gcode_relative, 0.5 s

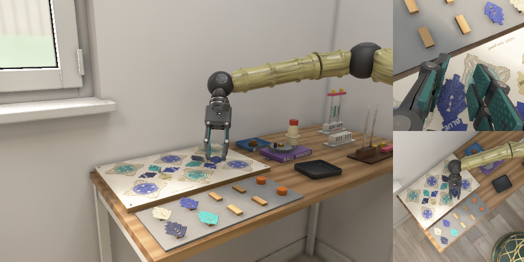R 782 -178 86, -22 52 -83, 91 41 1, 35. Base. Camera 388 571 390, 51 -82 -27, -85 -53 0

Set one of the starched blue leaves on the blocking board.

G91 G1 X16.5 Y-23.5 Z-5.6 A-0.3 B0.0 C20.7 S30.9
